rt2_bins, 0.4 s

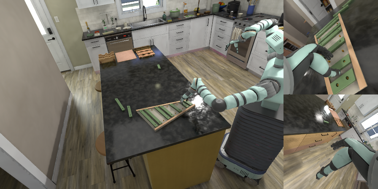R 378 -156 342, 0 0 -100, 98 -20 0, 81, tips 13 -10 103, 18 89 104, 3 90 105. L 549 365 55, 14 -5 -99, -28 -96 1, 43, tips 12 -11 105, 17 -66 105, 4 -66 105. Base. Camera 95 1329 976, 56 -56 -61, -77 -63 -12

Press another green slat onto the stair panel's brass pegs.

0 128 128 128 128 128 128 0 128 128 128 128 128 128 128 128 128 129 128 171 135 148 128 122 128 127 128 128 128 128 128 128 128 128 128 128
